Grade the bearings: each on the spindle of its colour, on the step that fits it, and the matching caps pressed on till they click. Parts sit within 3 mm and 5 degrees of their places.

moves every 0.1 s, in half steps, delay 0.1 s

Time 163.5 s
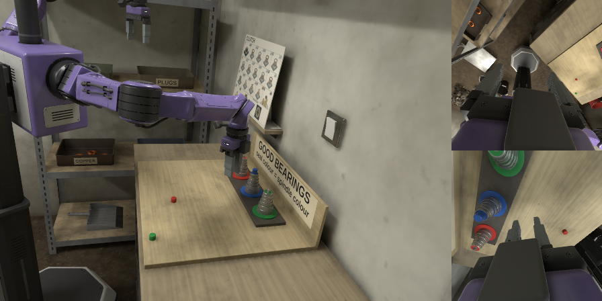C523 R518618486501600500443500418030e457546430 L413537609500600500579500438094e332494590

R403520401501454503500
R404522399501454503500
R406526400501456503500
R407528398499456502500
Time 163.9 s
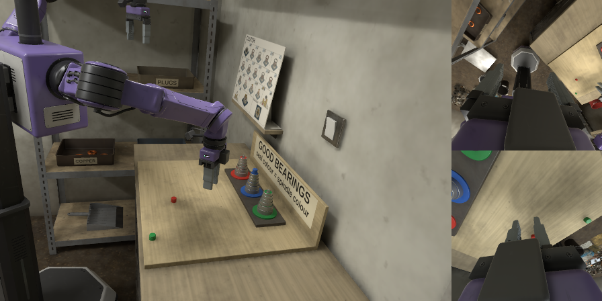C523 R501621469501600500468500405030e440538419 L413537609500600500579500438094e332494590

R407530401500456500500
R409532402500456500500
R411536406499456502500
R421538417499460502500e431468502
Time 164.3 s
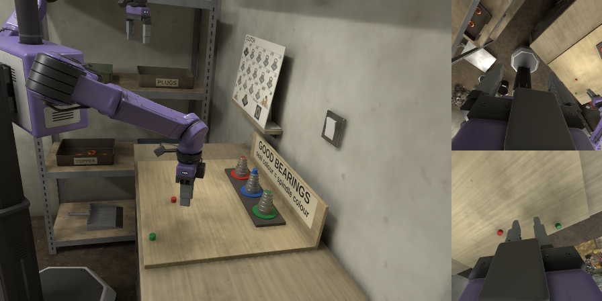C523 R485626452501600500494500400030e420535412 L413537609500600500579500438094e332494590

R433536431501466503500e485408533
R445534441499470502500e531374557
R455534448499474502500e537406549
R463534458498476499500e518460524
